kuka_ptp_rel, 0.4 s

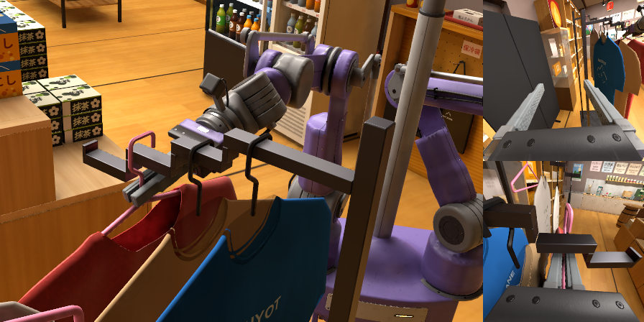R joints 17 4 72 131 -19 54, 609 -425 1387, 81 -52 -28, -54 -84 0, 5. L joints 43 -45 75 90 68 84, 339 190 1345, 91 -42 -7, -42 -90 -8, 80. Torso joints 329. Camera 1274 -231 1797, -88 -9 -46, -14 99 8

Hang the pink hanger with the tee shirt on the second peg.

R: PTP_REL {A1 -0.49, A2 -3.34, A3 1.83, A4 -0.90, A5 -0.37, A6 0.95}
R: GRIP(0.0)
L: PTP_REL {A1 0.06, A2 0.00, A3 0.01, A4 0.01, A5 0.06, A6 0.00}
